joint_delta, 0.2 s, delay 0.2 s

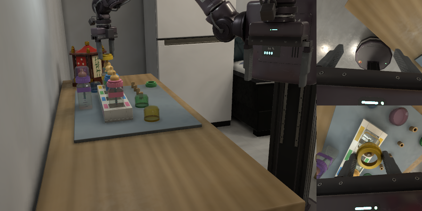R joints -11 144 -54 78 -24 64 -173, 283 -708 199, 0 0 -100, -100 1 0, 56. L joints 140 17 -125 90 -75 47 154, 501 104 230, 0 0 -100, 0 -100 0, 110. Torso joints 573. Base. Camera 1180 332 384, -73 -61 -30, -63 77 -3

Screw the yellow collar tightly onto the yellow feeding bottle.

R495463506520513443513494 L500499500499500500500500 B500500500
